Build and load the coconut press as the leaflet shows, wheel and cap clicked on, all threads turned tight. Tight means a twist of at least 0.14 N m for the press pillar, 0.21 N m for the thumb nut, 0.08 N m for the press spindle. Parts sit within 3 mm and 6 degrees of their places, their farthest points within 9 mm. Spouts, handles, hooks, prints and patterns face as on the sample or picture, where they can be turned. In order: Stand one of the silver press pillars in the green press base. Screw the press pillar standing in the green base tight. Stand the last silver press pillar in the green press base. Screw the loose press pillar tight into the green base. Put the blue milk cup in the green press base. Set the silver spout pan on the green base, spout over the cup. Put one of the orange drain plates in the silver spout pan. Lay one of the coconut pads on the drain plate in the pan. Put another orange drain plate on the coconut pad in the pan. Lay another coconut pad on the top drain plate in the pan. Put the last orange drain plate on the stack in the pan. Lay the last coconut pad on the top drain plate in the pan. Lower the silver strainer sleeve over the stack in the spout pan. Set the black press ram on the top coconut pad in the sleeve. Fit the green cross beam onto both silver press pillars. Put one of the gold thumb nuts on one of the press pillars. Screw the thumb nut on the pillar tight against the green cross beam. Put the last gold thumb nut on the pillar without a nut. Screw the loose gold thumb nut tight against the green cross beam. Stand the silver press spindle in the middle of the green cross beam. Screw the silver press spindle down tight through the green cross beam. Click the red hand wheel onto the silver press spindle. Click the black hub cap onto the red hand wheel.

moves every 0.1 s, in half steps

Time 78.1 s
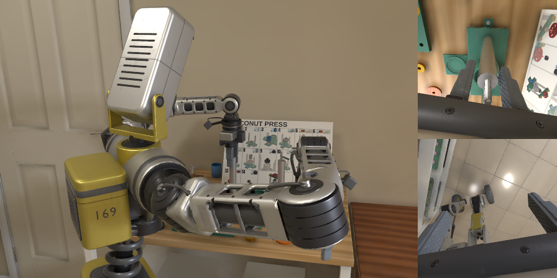C518 R552631459500600500538500407110e536575388 L516639605500600500532500595034e444587611

L500500500500390500500
L500500500500390500500
L500500500500390500500
L500500500500390500500e500496500
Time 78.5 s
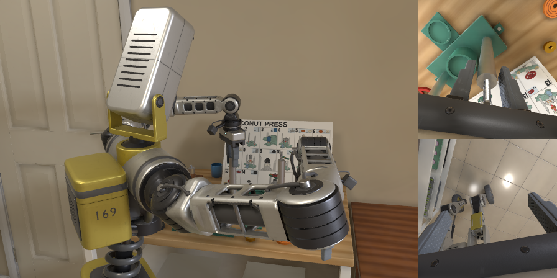C518 R552631459500600500538500407110e536575388 L516639605500600500452500588034e444587611

L500500500498390499500
L500500500498390499500e498492499
L500500500500390500500
L500498500500390500500
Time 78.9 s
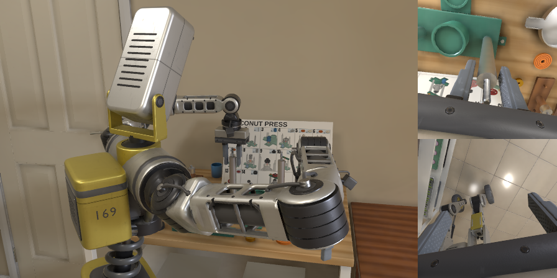C518 R552632459500600500538500407110e536575388 L516639605500600500403500524034e444585611

L500500500500390500500
L500500500500390500500e500498500
L500500500500390500500
L500500500500390500500e498494499
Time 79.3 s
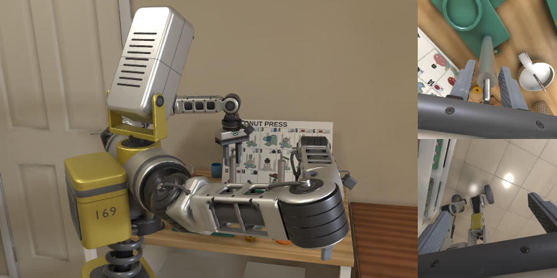C518 R552631459500600500538500407110e536575388 L516639605500600500417500445034e444585611

L500500500500390500500
L500500500500396500479
L500500500500434500500
L500500500500482500500
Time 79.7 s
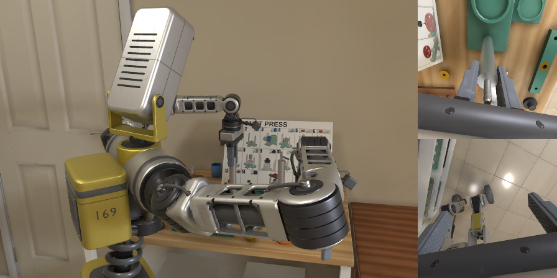C518 R552631459500600500538500407110e536575388 L516639605500600500463500407024e445585611

L498500499500542500500
L500500500500588500500e496496500
L500500500500608500500
L500500500500610500500
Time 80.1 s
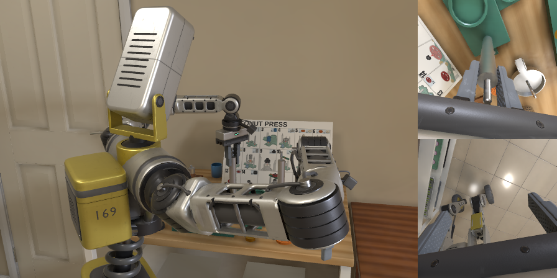C518 R552631459500600500538500407110e536575388 L516639605500600500415500448024e445585611

L500500500500610500500
L498500499500612500500e500500500
L498500499500612500500
L498500499500610500500
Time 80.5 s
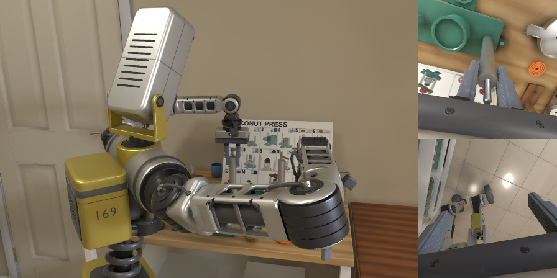C518 R552632459500600500538500407110e536575388 L516639605500600500404500528024e444586611

L498500499500610500500
L498500499500612500500e500498500
L498500499500612500500
L498500499500610500500
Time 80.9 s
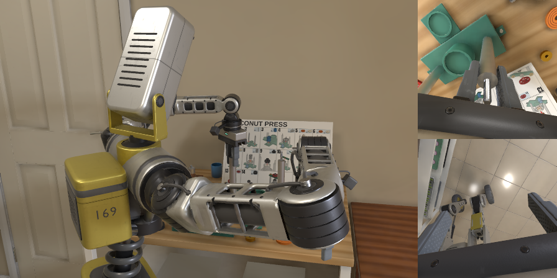C518 R552631459500600500538500407110e536575388 L516639605500600500457500590024e444586611

L498500499500610500500
L498500499500612500500e500500500
L498498499500612500500
L498498499500610500500
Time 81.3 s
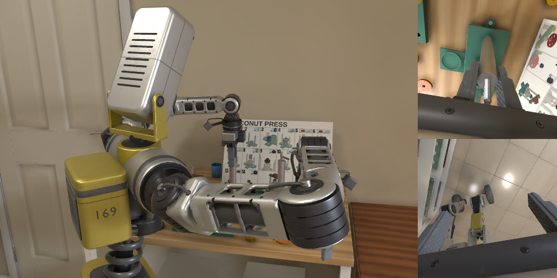C518 R552632459500600500538500407110e536575388 L516639605500600500538500593024e445587611

L498498499500610500500
L498498499500610500500e503496499
L498498499500612500500
L498498499500612500500
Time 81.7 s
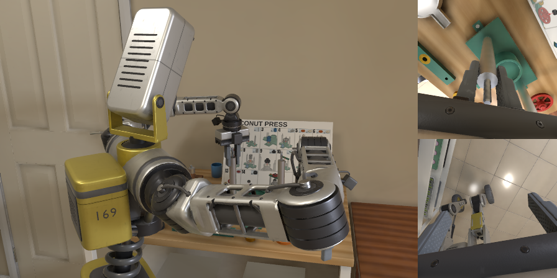C518 R552632459500600500538500407110e536575388 L516639605500600500594500534024e445587611

L500498500500610500500
L500498500500610500500e500498500
L498498499500612500500
L498498499500612500500
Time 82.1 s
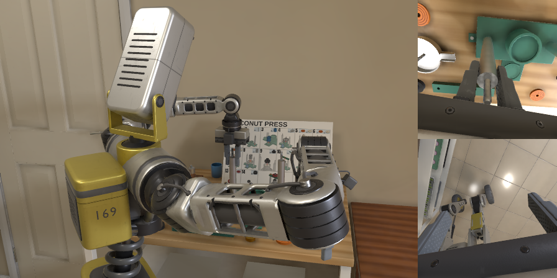C518 R552631459500600500538500407110e536575388 L516639605500600500588500453024e445587611

L500498500500610500500
L500498500500610500500e500500500
L500498500500612500500
L500498500500604500500
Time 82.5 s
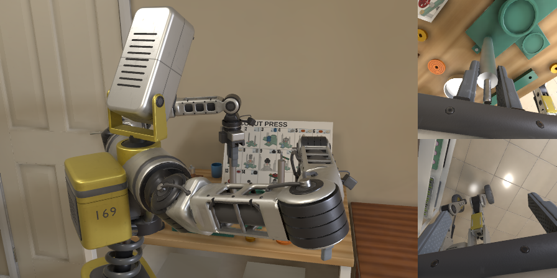C518 R552631459500600500538500407110e536575388 L516639605500600500525500403024e445588611

L500498500500564500500
L498498499500522500500
hold
hold
L500498500500500500510
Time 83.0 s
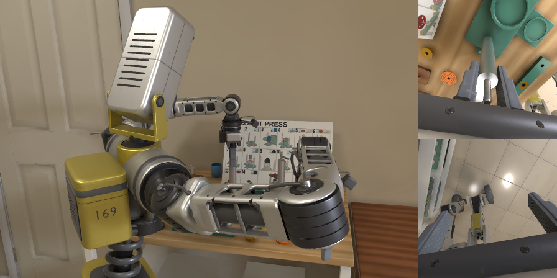C518 R552631459500600500538500407110e536575388 L516639605500600500507500400024e445589612

L500500500500490500500e498490499
L500500500500452500500
L500500500500412500500
L500500500500394500500
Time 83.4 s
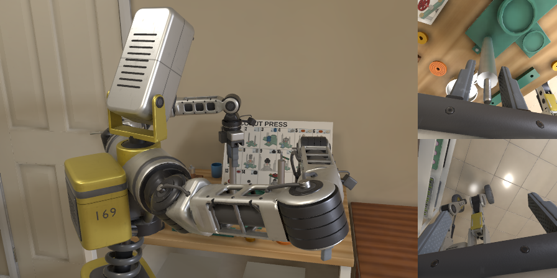C518 R552631459500600500538500407110e536575388 L516639605500600500540500408034e445588611

L500500500500390500500
L500500500500390500500e500498500
L500502500500390500500
L500500500500390500500
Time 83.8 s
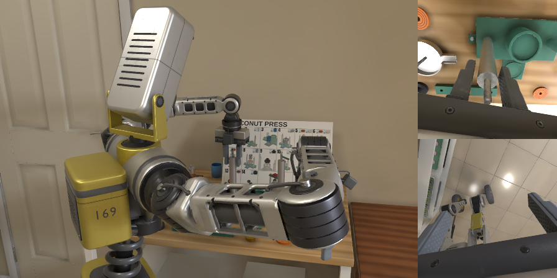C518 R552631459500600500538500407110e536575388 L516639605500600500595500468034e445588611

L498500499500388500500e498492499
L500500500500388500500
L500500500500390500500
L500500500500390500500
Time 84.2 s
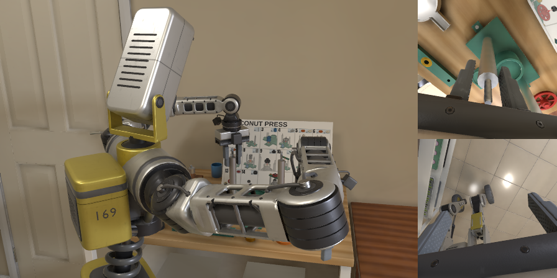C518 R552631459500600500538500407110e536575388 L516639605500600500587500549034e445587611

L500500500500390500500
L500500500500390500500e496494500
L500500500500390500500
L500500500500390500500
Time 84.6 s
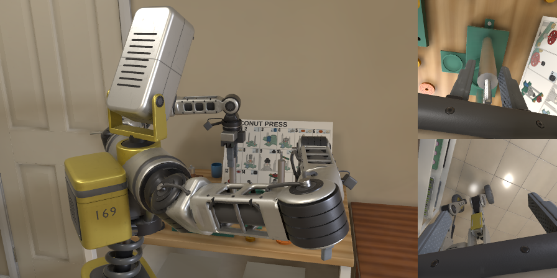C518 R552631459500600500538500407110e536575388 L516639605500600500523500597034e445586611

L500500500498390499500
L500500500498390499500e498492499
L500500500500390500500
L500498500500390500500
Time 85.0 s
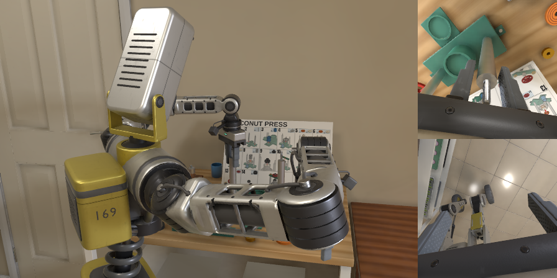C518 R552632459500600500538500407110e536575388 L516639605500600500444500583034e444586611

L500500500500388500500
L500500500500388500500
L500500500500390500500e500496500
L500500500500390500500
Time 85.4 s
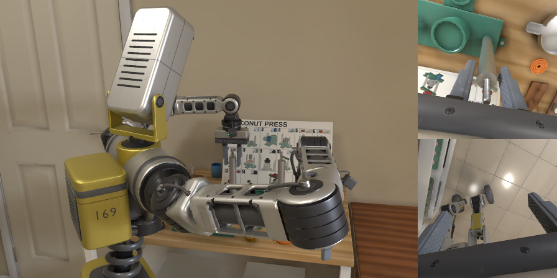C518 R552631459500600500538500407110e536575388 L516639605500600500401500514034e444586611

L500500500500390500500
L500502500500390500500e498494499
L500500500500390500500
L500498500500390500500
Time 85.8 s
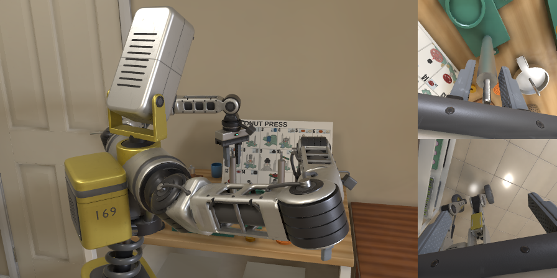C518 R552632459500600500538500407110e536575388 L516639605500600500423500436034e445585611

L500500500500396500479
L500500500501434498500
L500500500500484500500
L500500500500542500500e498494499
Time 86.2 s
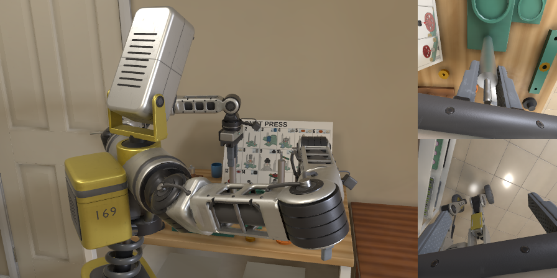C518 R552631459500600500538500407110e536575388 L516639605499600500461500408024e445585611

L500500500501588498500
L500500500500608500500
L500500500500610500500
L500500500500610500500e500500500
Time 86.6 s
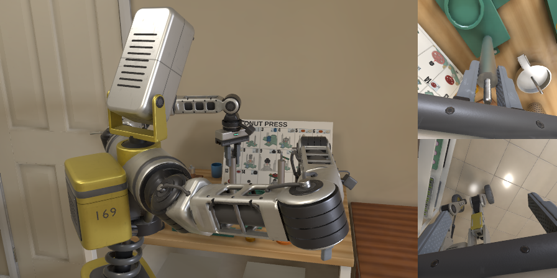C518 R552631459500600500538500407110e536575388 L516639605500600500410500457024e445586611

L500500500500610500500
L498500499500610500500
L498500499500612500500
L498500499500612500500e500498500
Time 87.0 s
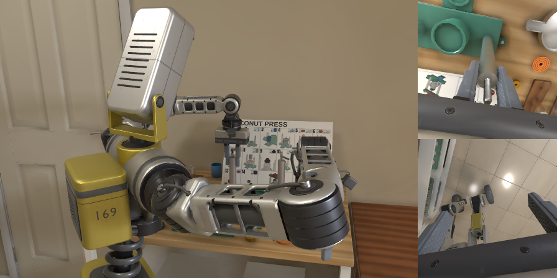C518 R552631459500600500538500407110e536575388 L516639605500600500408500538024e444586611

L498500499500610500500
L498500499500610500500
L498500499500612500500
L498500499500612500500e500498500
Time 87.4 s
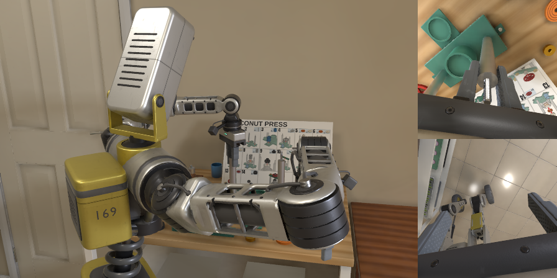C518 R552632459500600500538500407110e536575388 L517639605500600500466500594024e444587611

L498500499500610500500
L498500499500610500500
L498500499500612500500
L498500499500612500500
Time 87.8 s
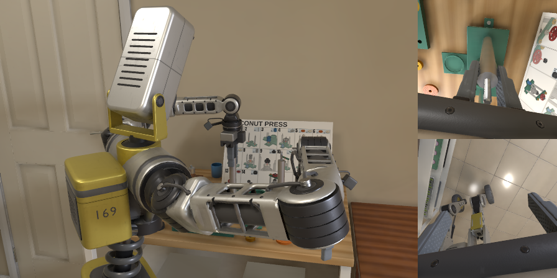C518 R552632459500600500538500407110e536575388 L517639605500600500547500588024e445587611

L498498499500610500500e503496499
L498498499500610500500
L498498499500612500500
L498498499500612500500
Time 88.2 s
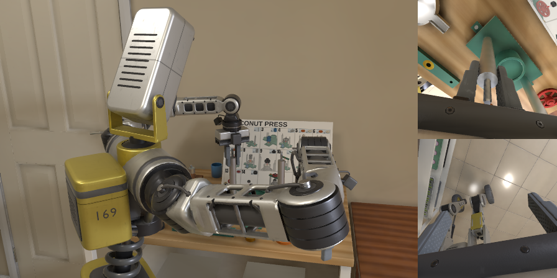C518 R552632459500600500538500407110e536575388 L516639605500600500597500524024e445587611

L500498500500610500500e500498500
L500498500500610500500
L500498500500610500500
L500498500500612500500
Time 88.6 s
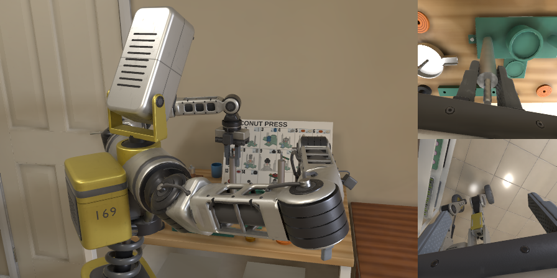C518 R552631459500600500538500407110e536575388 L516639605500600500583500445024e445588611

L500498500501612498500e496496500
L500498500501610498500
L500498500500602500500
L500498500500566500500
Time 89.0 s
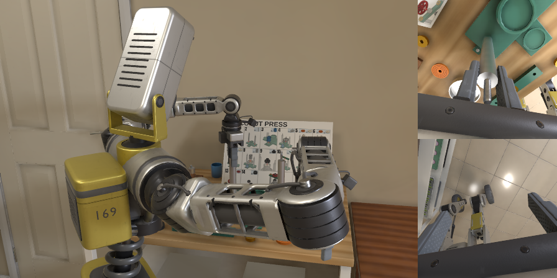C518 R552631459500600500538500407110e536575388 L516639605500600500517500401024e445588611

hold
hold
hold
L500498500501498498510
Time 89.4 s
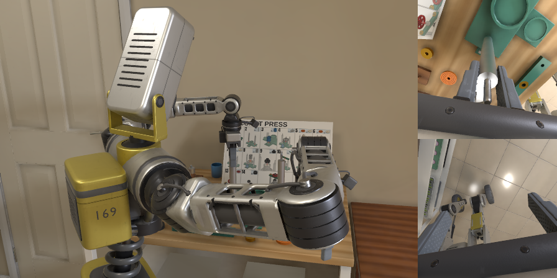C518 R552631459500600500538500407110e536575388 L516639605500600500506500400024e445588611

L500500500501490498500
L498502499500454500500
L500502500499416502500e500498500
L500500500500400500500
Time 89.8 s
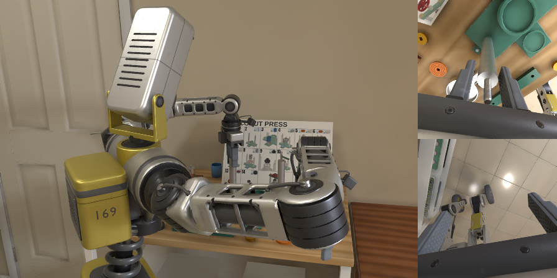C518 R552631459500600500538500407110e536575388 L516639605500600500539500408034e445588612

L500500500500396500500
L500502500500396500500e498492499
L500500500500396500500
L500498500500394500500
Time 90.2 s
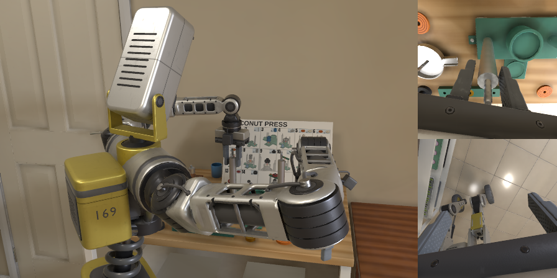C518 R552632459500600500538500407110e536575388 L516639605500600500593500462034e445587611

L500500500498394499500
L500502500500396500500
L500500500500396500500e500498500
L500500500500396500500
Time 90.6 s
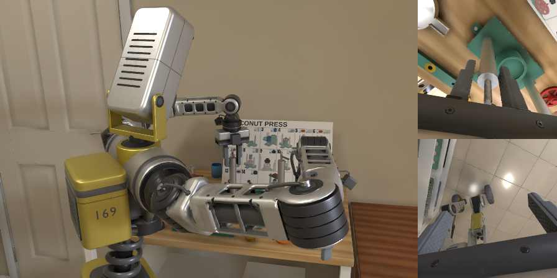C518 R552631459500600500538500407110e536575388 L516639605500600500592500539034e445588611

L500500500500394500500
L500500500500394500500e498492499
L500500500500396500500
L500498500500396500500
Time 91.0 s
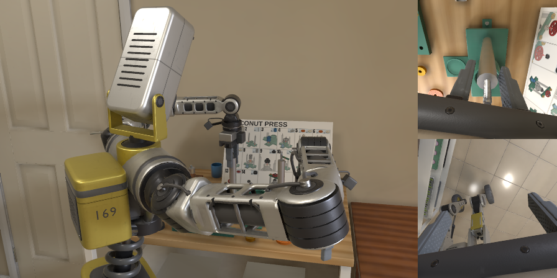C518 R552632459500600500538500407110e536575388 L516639605500600500537500593034e445586611

L500500500498394499500
L500500500498394499500
L500500500500396500500e503494499
L500500500500396500500
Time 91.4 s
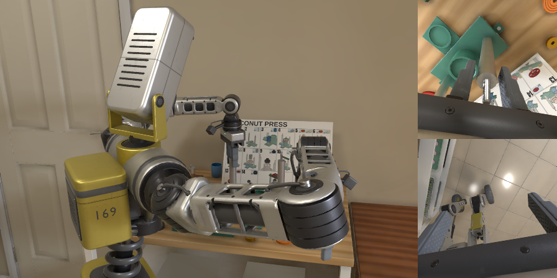C518 R552631459500600500538500407110e536575388 L516639605500600500459500591034e444586611

L500500500500396500500
L500500500500394500500
L500500500500394500500e500496500
L500500500500396500500
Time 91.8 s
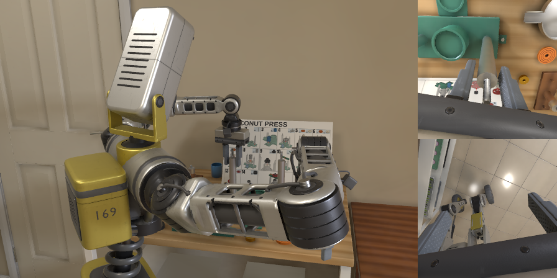C518 R552631459500600500538500407110e536575388 L516639605500600500406500535034e445586611

L500500500500396500500
L500502500500396500500e498494499
L500500500500394500500
L500498500500394500500
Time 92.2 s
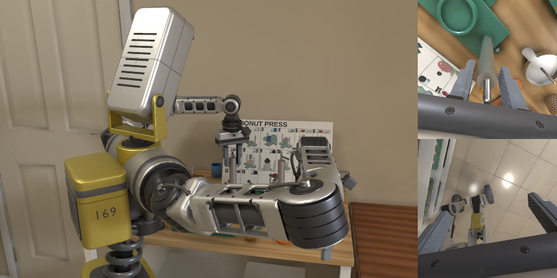C518 R552632459500600500538500407110e536575388 L516639605500600500409500458034e445585611

L500500500501402498479
L500500500501438498500
L500500500500484500500
L498500499500540500500
